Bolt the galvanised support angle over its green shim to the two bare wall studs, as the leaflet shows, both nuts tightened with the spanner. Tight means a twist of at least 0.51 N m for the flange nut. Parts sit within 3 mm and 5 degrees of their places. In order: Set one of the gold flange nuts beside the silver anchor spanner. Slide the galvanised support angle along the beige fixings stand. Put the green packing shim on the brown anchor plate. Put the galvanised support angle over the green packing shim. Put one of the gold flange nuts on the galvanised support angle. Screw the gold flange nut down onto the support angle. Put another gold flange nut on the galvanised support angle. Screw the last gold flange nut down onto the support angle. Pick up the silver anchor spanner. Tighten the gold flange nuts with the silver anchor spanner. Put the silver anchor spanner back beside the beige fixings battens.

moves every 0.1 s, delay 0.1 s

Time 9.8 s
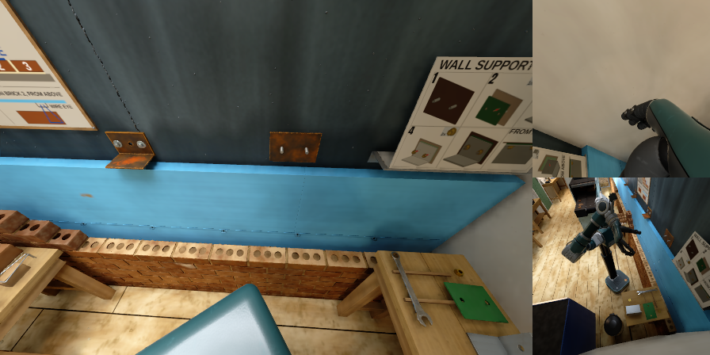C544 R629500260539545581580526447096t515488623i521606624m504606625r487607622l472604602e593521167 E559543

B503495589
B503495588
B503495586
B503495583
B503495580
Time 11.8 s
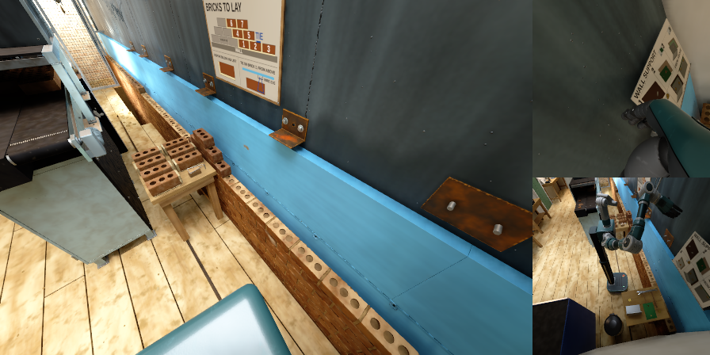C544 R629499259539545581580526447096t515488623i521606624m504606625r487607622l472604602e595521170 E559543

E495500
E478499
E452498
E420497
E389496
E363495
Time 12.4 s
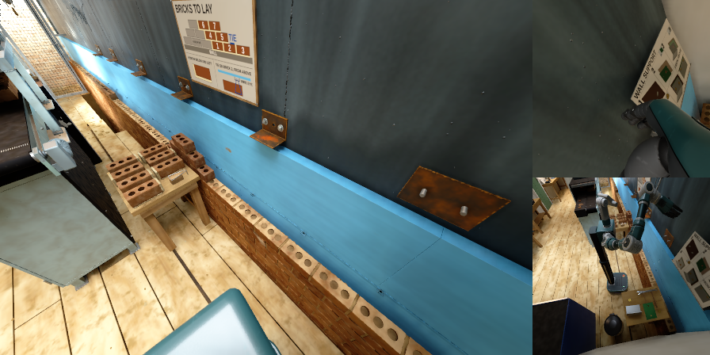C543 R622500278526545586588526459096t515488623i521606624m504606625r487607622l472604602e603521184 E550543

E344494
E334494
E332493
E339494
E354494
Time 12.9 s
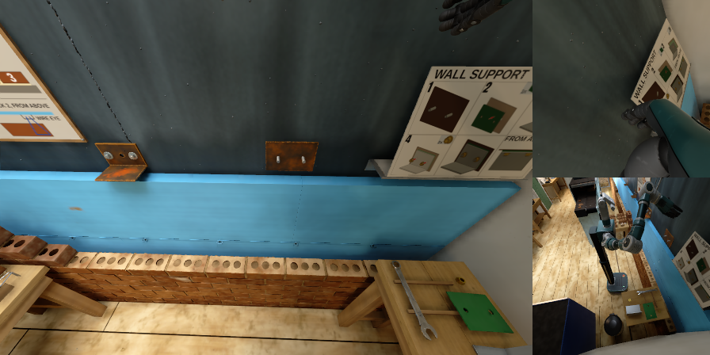C542 R540500351452545575588526540096t515488623i521606624m504606625r487607622l472604602e599522275 E501541

E378495
E408496
E442498
hold
hold
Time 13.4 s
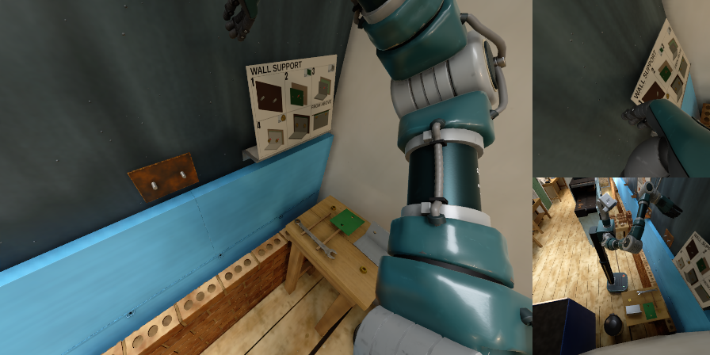C541 R472501353420545541555526579096t515488623i521606624m504606625r487607622l472604602e561523317 E471540

hold
hold
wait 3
Ri499500500m500496500
Ri497500500m500476497r500484501l500495502
Ri496500500m501449480r500456492l502471507
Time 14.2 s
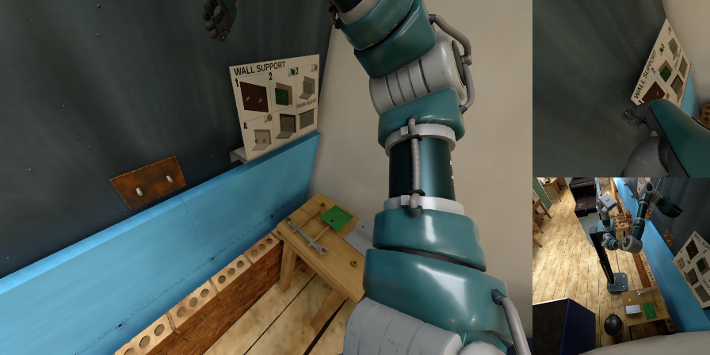C541 R466501351419545537552526581096t515488623i521606624m504604625r487606622l472604602e557523320 E468540

Ri495500500m502445456r502438465l506442491
Rm502466457r503452448l507442463
Rm501488473r502478458l505467455
Rr501497480l501493467
Rm500499495r500500495l500500489
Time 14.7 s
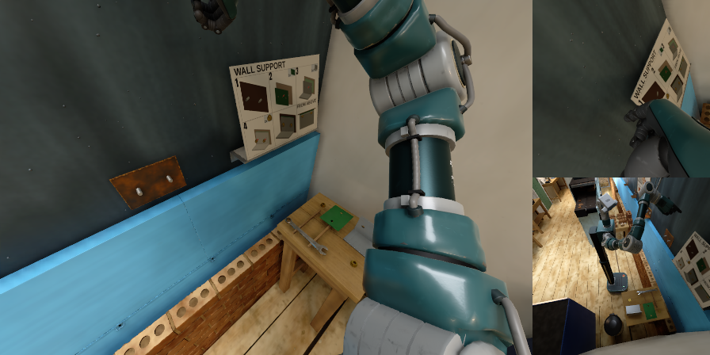C541 R466501351419545537552526581072t515488623i515605624m506545580r490539574l479538573e557523320 E468540

Rr500500498l501500498
R497503497499498503500t500504501i500491502r500501496l500500498
R490513494495492512500t500509502i500485502
R483524492491487522500t500511501i500484501
R480529492489485526500t500513500i500488500
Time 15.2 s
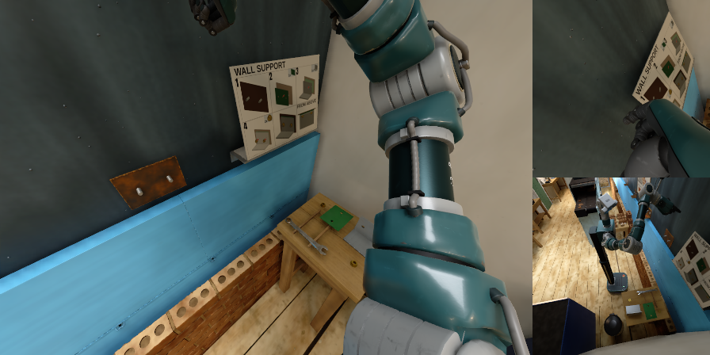C541 R465503351414540533546532583064t515492624i515597626m506544575r490540566l478539561e558526321 E468540

R479529491489484527500t500510500i500489500
R478528490489484527500t500511500i500488500
R479529489489484528500t500512500i500489500
R480529489489485528500t500511500i500490500
R482529490488485528500t500510500i500495500
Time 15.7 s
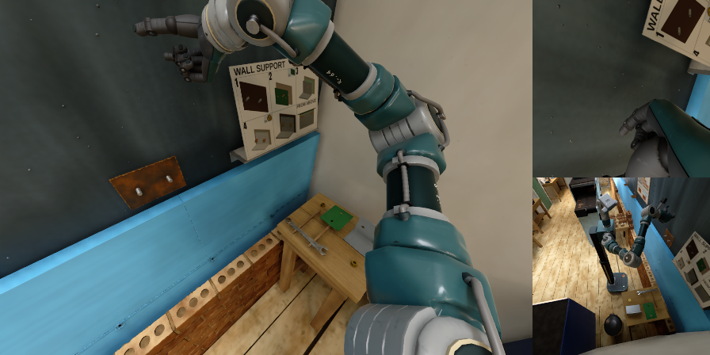C541 R452517345400494501497562579033t515512625i515576626m506544575r490541566l478539560e570551325 E468540

R484528490488485527500t500509500i500496500e517536496
R486529490488486527500t500504499i500492498m500500499l501500499
R488529490487486528500t500499500i500499500m500500499
R489529490487486527500t500502500m501500500
R492527490487487526500t501514498i502489498m500500499r500500499l500500499
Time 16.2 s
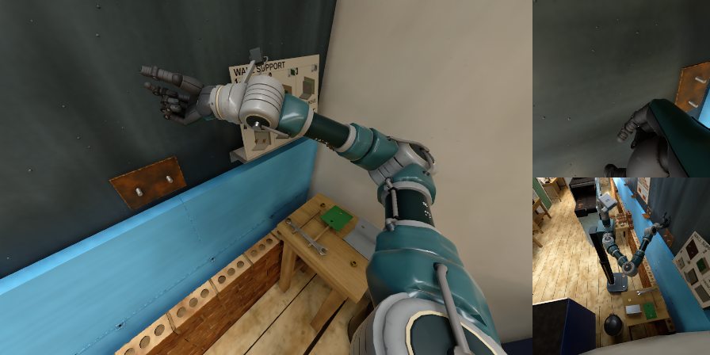C541 R446529341414451486454565560020t515520624i515568625m506544574r490541566l479539560e574567324 E468540

R495526489488488525500t500502500i500501500m500500501r500500501l500501500
R500527490487488525500t499499500r500500501l500500501
R504528491486488526500t499495501r500500501l500500501
R509528492485489527500i499502500
R514528493485490528500
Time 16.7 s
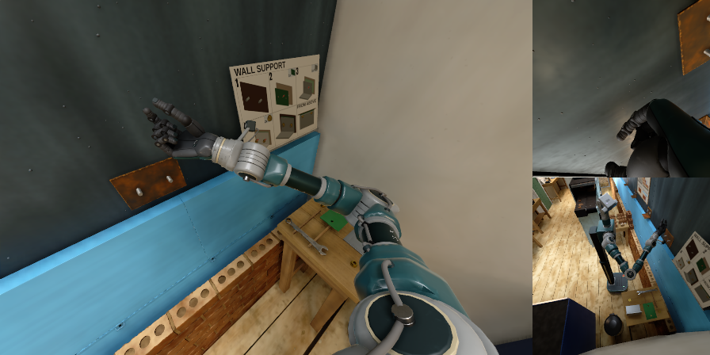C541 R447541337447416487418547532019t515523624i516570625m506544574r490540566l479539560e566600319 E468540

R520528494484490528500
R524529495484490528500
R530530496483491527500e497534469
R534530498483491527500e499531468
R539530499483492528500e502526468
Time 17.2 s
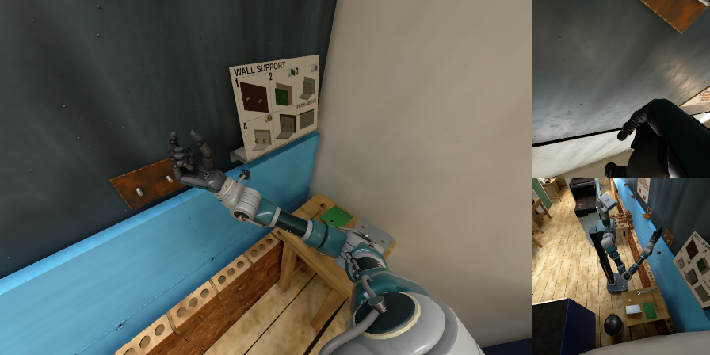C541 R462556336497401512400504507019t515523624i515570625m506544575r490540566l479539560e562626300 E468540

R542531501483493528500e503521469
R545534503483494528500e505518468
R545533504484494527500e505516470
R531522502490496519500
R512509500
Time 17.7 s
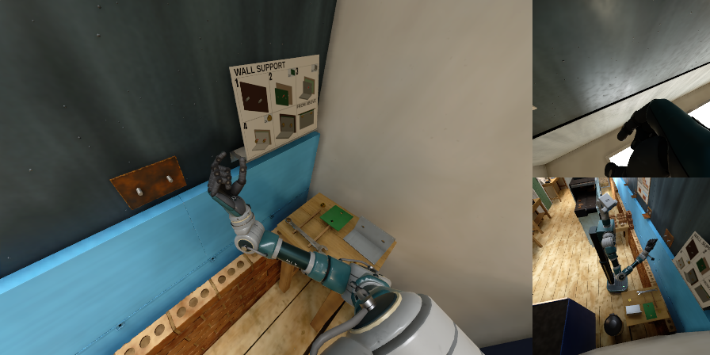C541 R483572339535415539407462501019t515523624i515570625m506544575r490540566l479539560e564634287 E468540

hold
hold
hold
R500499498
R500498497
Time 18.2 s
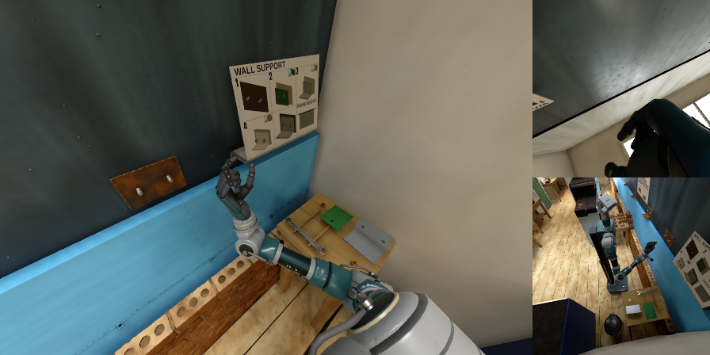C541 R487574340541419543410456502019t515523624i515570625m506544575r490540566l479539560e564635285 E468540

R499498497
hold
hold
hold
R520514501493498511500
R540529505487497523500
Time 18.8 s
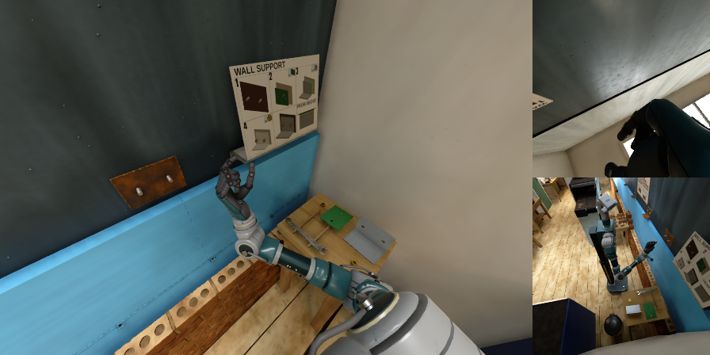C541 R487574340541419543410456502019t515523624i515570625m506544575r490540566l479539560e564635285 E468540

R550539506485497529500
R549540507485497530500
R548541508486498530500
R547541507486500531500
R545542506487501531500
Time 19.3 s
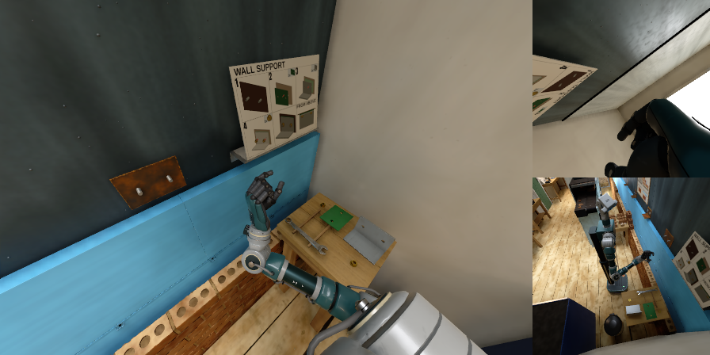C541 R513596345569462562442419514019t515523624i515570625m506544575r490540566l479539560e566640270 E468540

R544542505487501531500
R544541504488502532500
R544541503489504532500
R542541501489505532500
R542540499490506532500
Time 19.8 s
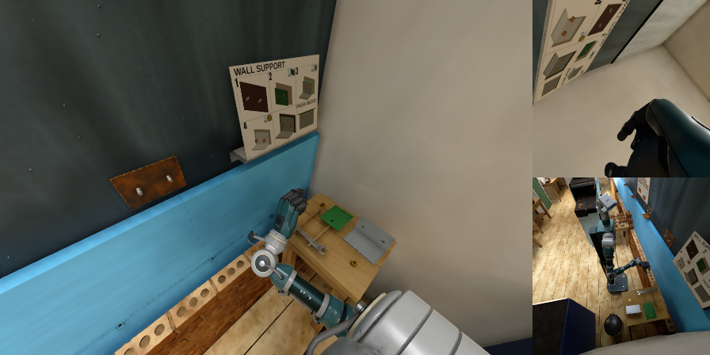C541 R536619348577516562492406534019t515523624i515570625m506544575r490540566l479539560e566643257 E468540

R542538496490507531500
R542538495490508531500
R542537493490509531500
R543536491490509531500
R544535489490510530500
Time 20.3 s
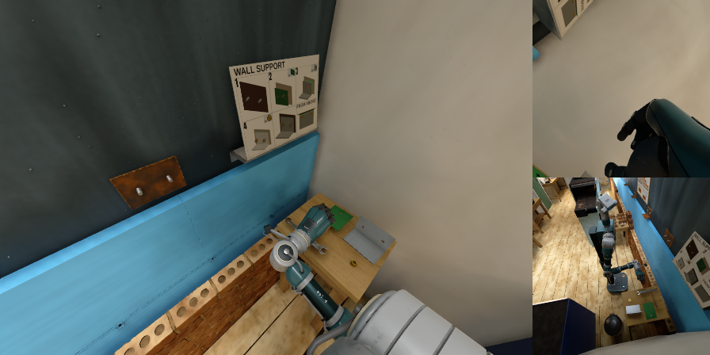C541 R557641346561565545545424547019t515523624i515570625m506544575r490540566l479539560e565643245 E468540

R545535487490511530500e502498483
R545534485489512529500e503497487
R546534484488513528500e503497491
R548534483486513527500e503498497
R548536482485513525500e505499502
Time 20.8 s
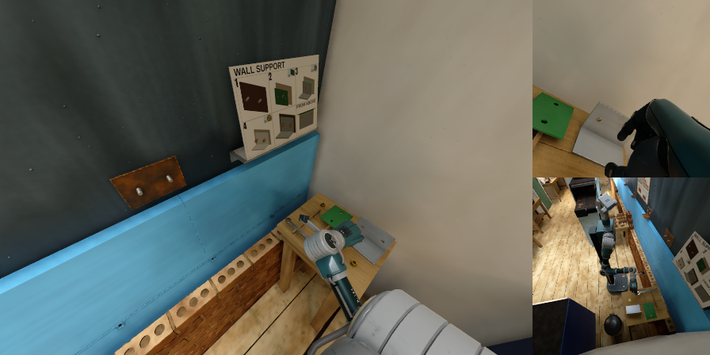C541 R577658339530593523581463545019t515523624i515570625m506544575r490540566l479539560e566643239 E468540

R541541483487511521500e504499503
R531544487490509515500e503499504
R517530492494505508500
R506511497498502503500
hold
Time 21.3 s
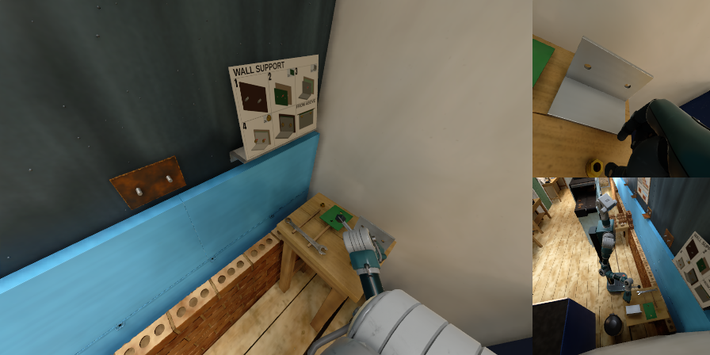C541 R594678331500600500594500533019t515523624i515570625m506544575r490540566l479539560e567642239 E468540

hold
hold
hold
R499500500
R498500501
hold
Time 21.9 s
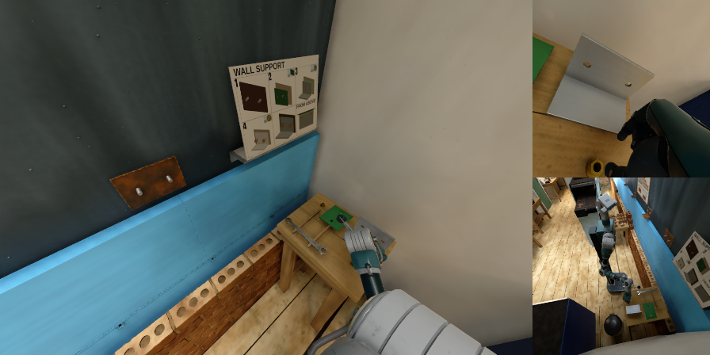C541 R594679331500600500594500533019t515523624i515570625m506544575r490540566l479539560e567642240 E468540

R499500501
hold
hold
R493511497500501500500
R487523495499502500500e496501497
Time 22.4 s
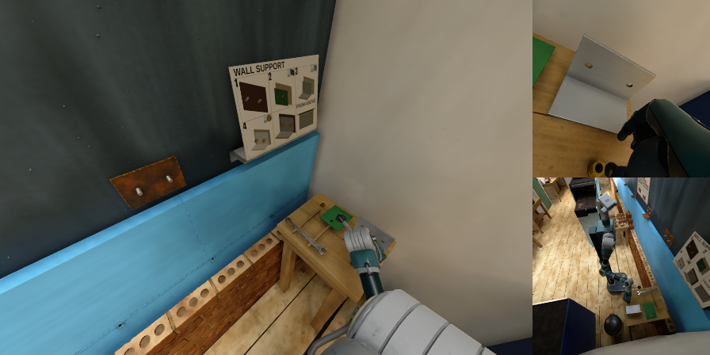C541 R594679332500600501594500533019t515523624i515570625m506544575r490540566l479539560e567642240 E468540

R488527495499502500500e504498497
R495521498e507497498
R499512499e503499500
hold
hold
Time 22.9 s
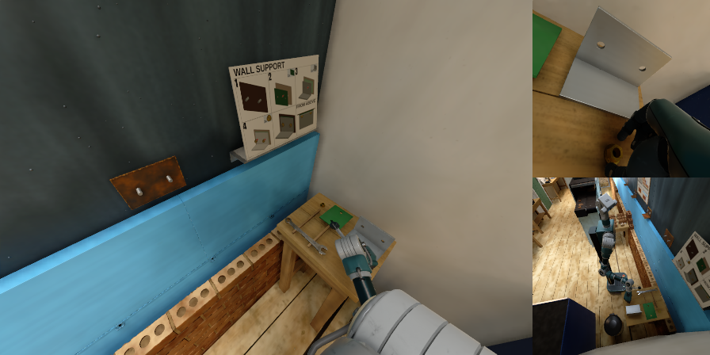C540 R590689331500600500595500531019t515523624i515570625m506544575r490540566l479539560e567642239 E468540

R499502498
R499503498
hold
hold
Rt500505500i500496500
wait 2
Rt500506500i500495500
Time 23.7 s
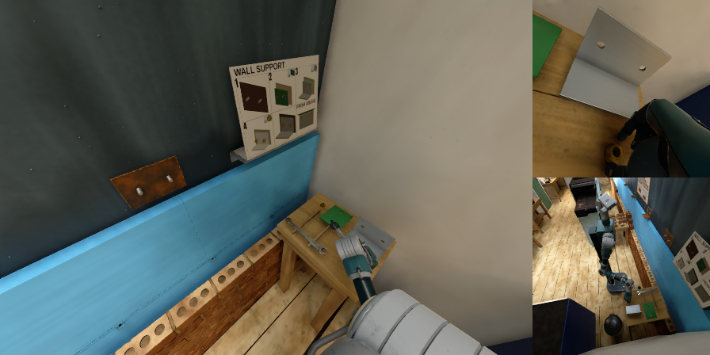C540 R590689331499600500595501531017t515524625i515569625m506544575r490540566l479539560e568642239 E468540

Rt500506500
Rt500507499i500495500
Rt500508499i500495500
Ri500495500
Rt500506500i500495500
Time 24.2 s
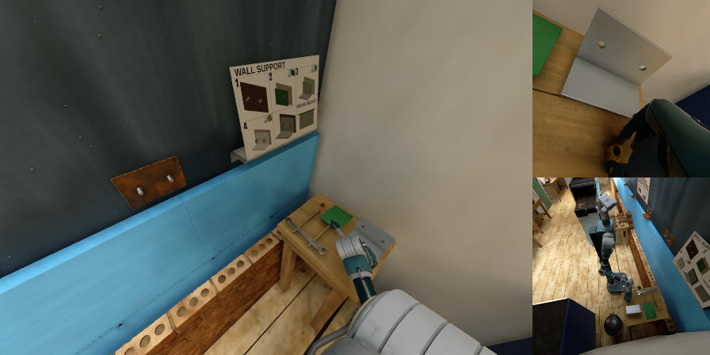C540 R590688331499600500595501531010t515528625i515563625m506544575r490540566l479539560e568642239 E468540

Rt500503499i500498499
Rt501509497i501493497m500500498r500500498l500500498
Rt501514496i502488496m500500497r500500497l501500497
R499501498t501516495i502487495
R500496498m500500497r500500497l501501497
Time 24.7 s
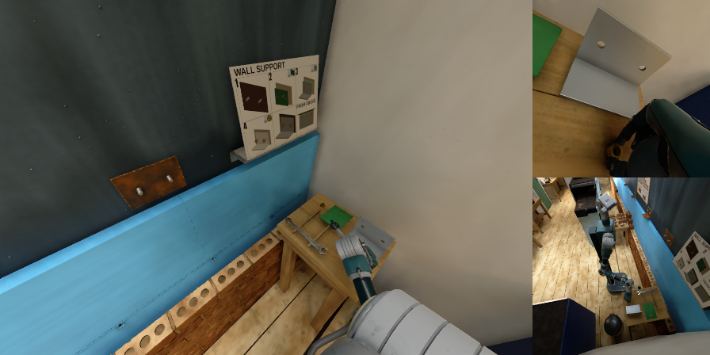C540 R590689331499600500595501531007t515530624i516560625m506544572r490540564l479539558e568642239 E468540

R500485499i502487496m500500497r500500497
R499469499t502514496m500500497l500500498
R499468499m500500497r500500497l500500498
R499481499
Rm500500497r500501497l500501498
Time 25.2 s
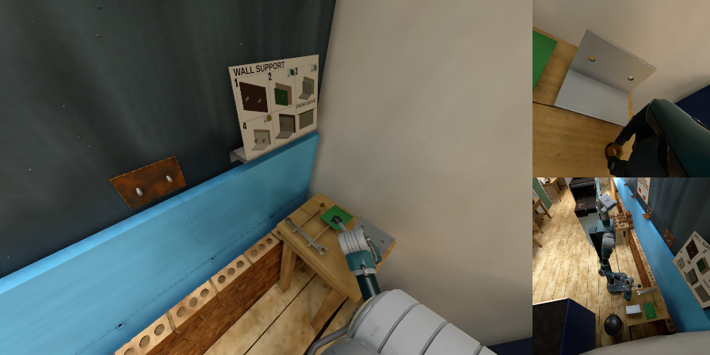C541 R590679330500600500595500531006t515531624i516560625m507544568r490540560l479540554e569642239 E468540

hold
Rm500500497r500501498l500501498
R493497508502501500500e501501509
R483491524504501501500m500500497r499501498e496504524
R476492539503501501500e490506539
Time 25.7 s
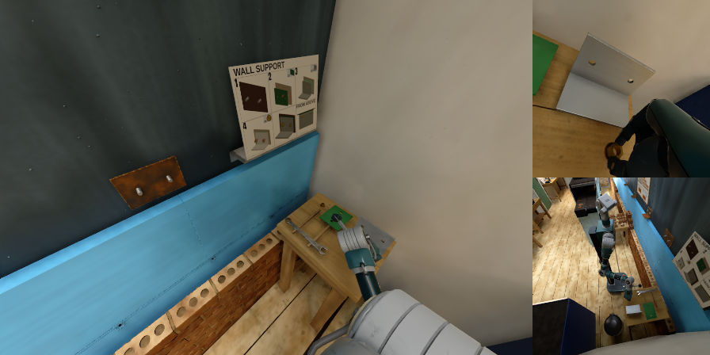C540 R588677333499600501595500530006t515531624i516560625m507544565r490541557l478541552e569642241 E468540

R474500546500501500500e487504549
R473509544498501499500e485502549
R472513540498499499500e484501544
R476517529498498499500
R487521514
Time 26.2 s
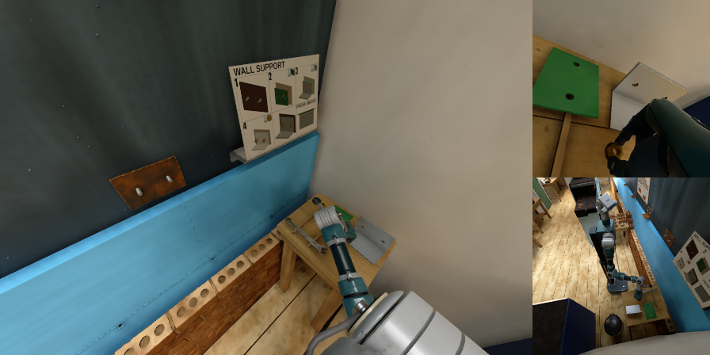C541 R575680354500600500595500530006t515531624i516560625m507544563r490542556l478541552e562643261 E468540

R496522502
R500518498
R501511498
hold
hold
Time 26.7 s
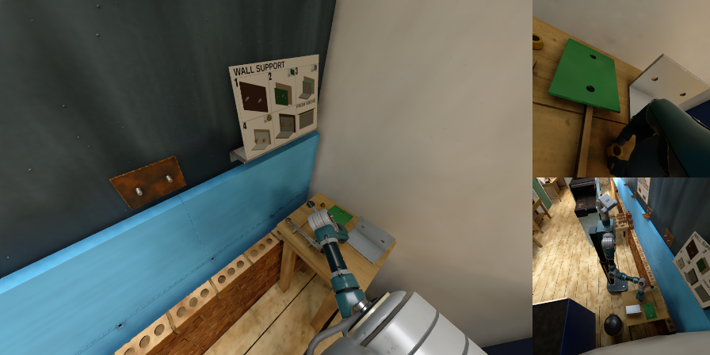C541 R574688356500600500595500531006t515531624i516560625m507544563r490542556l478541552e559644265 E468540

Rt502511497i502490496m500501500r500501500l500501499
Rt501504499i501497499m500501500l500501500
Rt500499500i500501500m500499500r500499500l500500501
R499499499t500498500m500499500r500499500l500499501
R499487499t500498500i499502500
R499473498t500498500i499502500
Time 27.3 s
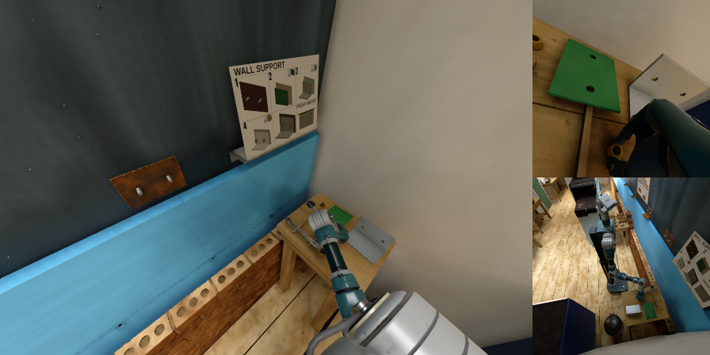C541 R574688356500600500595500531008t515529624i516561625m507544563r490542557l478541552e559644265 E468540

R500464498t500495500i499507500m500500502r500500501l501500501
R500466498t500494500i500508500m500500504r500500502l501498503e507496506
R500478499t500496500m500499508r500499506l501499502e506496505
R500491499r500499504l501498503
Rm499500506l501500505
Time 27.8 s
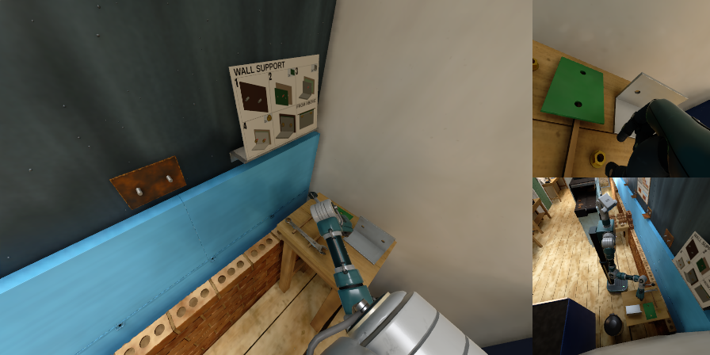C541 R574675356500600500595500531018t515523624i515569625m507543567r490541559l478540554e561643267 E468540

Rm499501504r500500502
Rm500500502r500500502
Rm500500502r500500502
Rr500500502l500500501
R500499498r500500502
Rr500500502
hold
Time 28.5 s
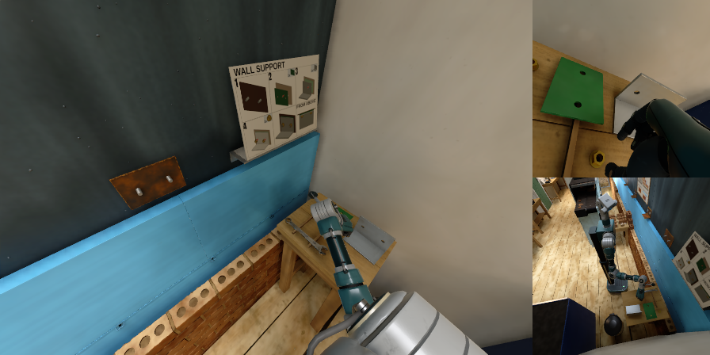C541 R574675356500600500595500531019t515523624i515571625m506543574r490540565l479539560e561643266 E468540

hold
Rt500499501i500502501
Rt500492502i500510502m500501509r500499505l500499501
Rt500480502i502522502m498514534r499501525l502497513
Rt501471499i502528499m497544548r497527550l499509538
Rt501473497i505524497m498558539r497556549l494542546
Rm500542517r499557529l491562529
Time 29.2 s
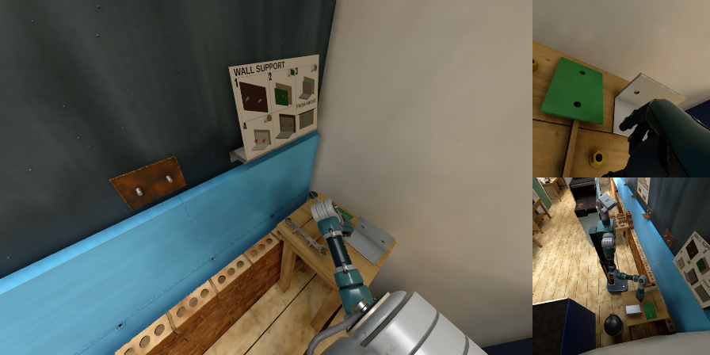C541 R574675356500600500595500531068t515499626i517597627m504568618r489551607l479540588e561643266 E468540

Rm501522501r500540506l494549507
Rm500511499r500519498l499527494
Rr500510498l500511495
R501496498501499500500t500507501i500493501m500496500r500499499l501487504
R508483497503494496500t500513501i500487501m500488500r500491500l500491504
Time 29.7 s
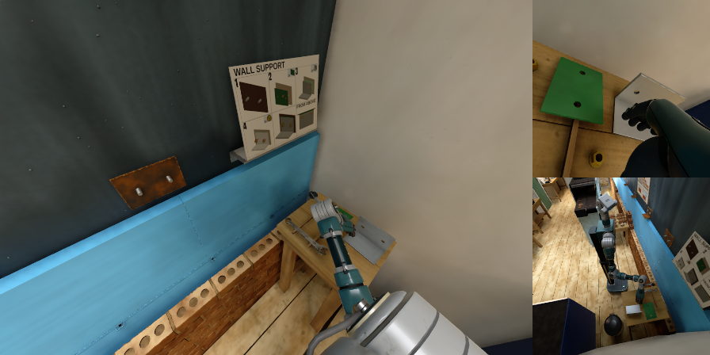C541 R574675355500600500595500531096t515488623i521605624m504606625r487606622l472601604e561643266 E468540

R517468495506488492500t500516501i500484501m500488500r500488500l500496502
R526459495508486490500t499513500i501486500m500488500r500488500l500499501
R533459496509487491500t499513500i500486500m500488500r500488500l501492501e535487480
R542467500508491494500t500514500i500487500m500488500r500488500l501485502e534486483
R550477502507493496500t500513500i500487500m500488500r500488500l500487500
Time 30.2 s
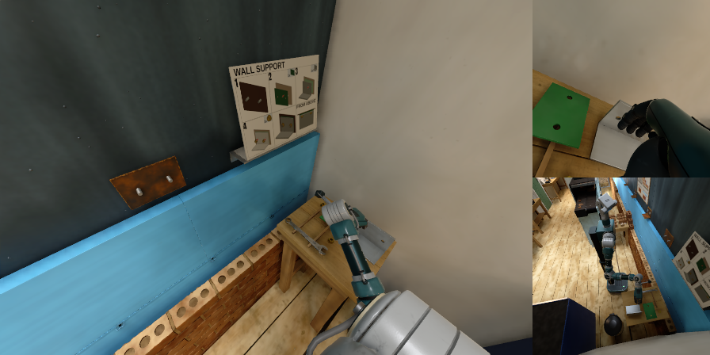C541 R584660355511599511587485546064t515507624i521584625m504588625r488589622l472589609e572640259 E468540

R555489504505493498500t500510500i500490500m500488500r500488500l500489500
R555498505503492499500t500507500i500496500m500490500r500489500l500496500
R547512504501492499500t500502500i500497500m500495500r500495500l500496500
R535522503501493499500t500502500i500499500m500497500r500496500e513491491
R518519500t500502500i500498500e507495494
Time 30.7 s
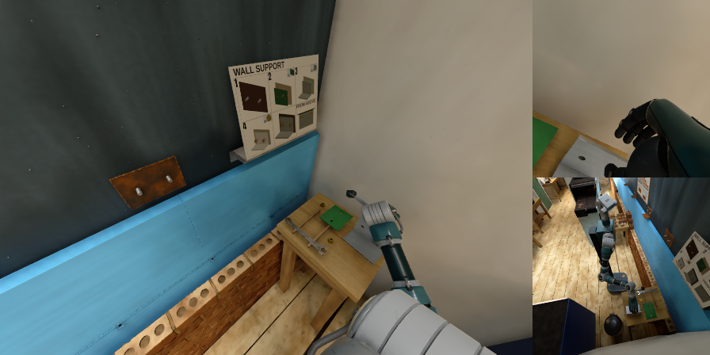C541 R612657358512597519579479558034t515522624i521571625m504571625r488572622l472573609e586632251 E468540

R506508499t500501500i500500501
Rt500504500i500498500m500499500
Rt500501500i501500500
Ri500500499
Rt500499500i500501500
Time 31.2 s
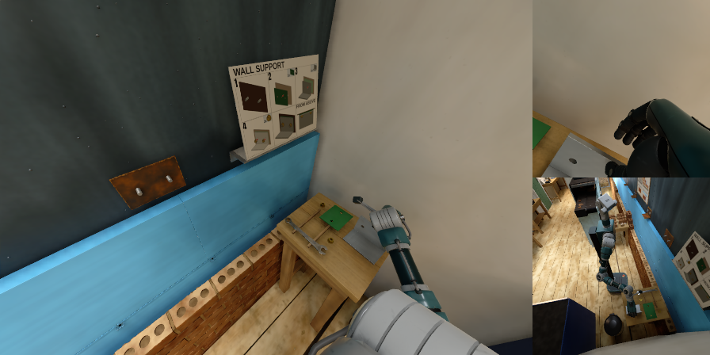C541 R615661358512597520578478559030t515525624i521569625m504570625r488570622l472572609e586632250 E468540

R498500500
R498500501
hold
R499500500
R499500499
hold
R499506499
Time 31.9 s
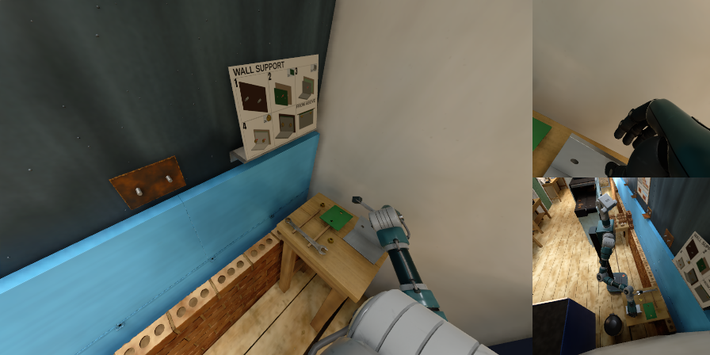C541 R615661358512597520578478559031t515524624i521570625m504569625r488570622l472572609e586632251 E468540

R499518500
R498527500
R498529499
R499527499
R499526499
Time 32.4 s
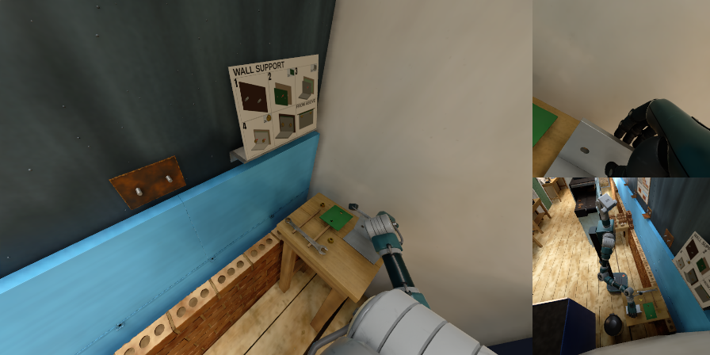C541 R614672358512597520578478559031t515524624i521570625m504569625r488570622l472572609e583634250 E468540

R499520499
hold
hold
R499499499
Re504497501
hold
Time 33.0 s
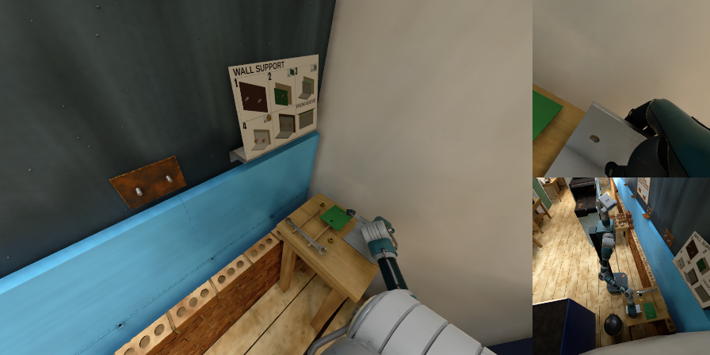C541 R614678358512597520578478559031t515524624i521570625m504569625r488570622l472572609e581636250 E468540

hold
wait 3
R500498500
hold
hold
hold
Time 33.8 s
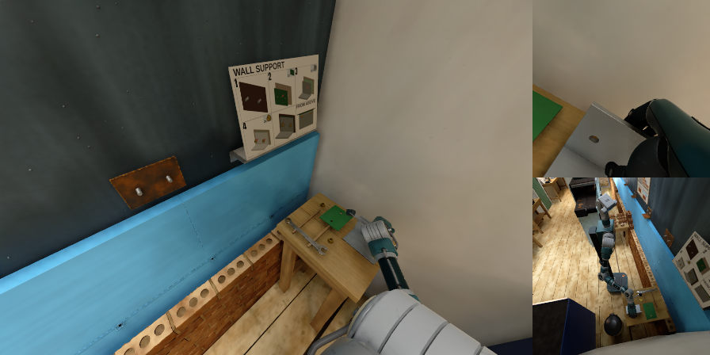C541 R615678358512597520578478559031t515524624i521570625m504569625r488570622l472572609e581635250 E468540

Rt500505500i500495500m500495500r500495500l500495500
hold
Rt500505500i500495500m500495500r500495500l500495500
Rt500505500i500495500m500495500r500495500l500495500
Rt500504500i500495500m500495500r500495500l500495500
Rt500504500i500495500m500495500r500495500l500495500
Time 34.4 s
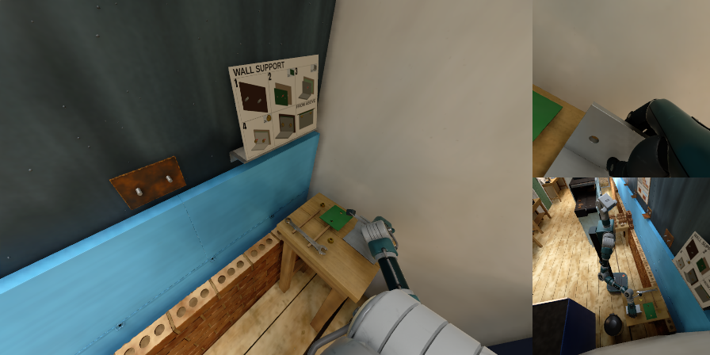C541 R615678358512597520578478559015t515531624i521562625m504562625r488562622l472564609e581635250 E468540

Rt500505500i500495500m500495500r500495500l500495500
Rt500505500i500495500m500495500r500495500l500495500
Rt500505500i500495500m500495500r500495500l500495500
Rt500500499i500494500m500494500r500495500l501495500
Ri500494500m500499500r500494500
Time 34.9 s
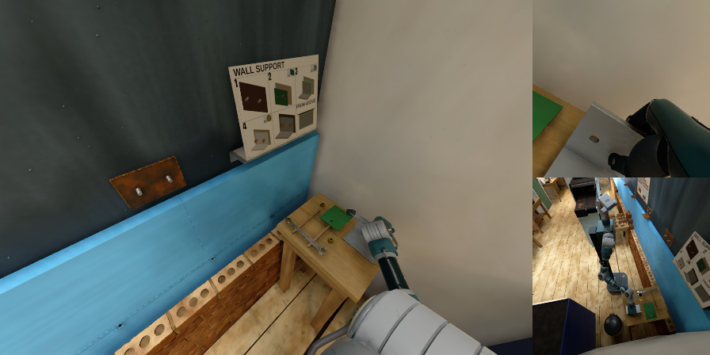C541 R615678358512597520578478559005t515535625i521555626m504555626r487555622l472557610e581635250 E468540

Rt501512496i500495498m500497498r500498499l501499500
Rt502524492i499491495m500496497r500497499l500499499
Rt503531487i499488493m501493496r501496498l500498499
Ri499487493
R500499499t503528488i499486494m501492496r501494497
R495498495500500499500t503527488
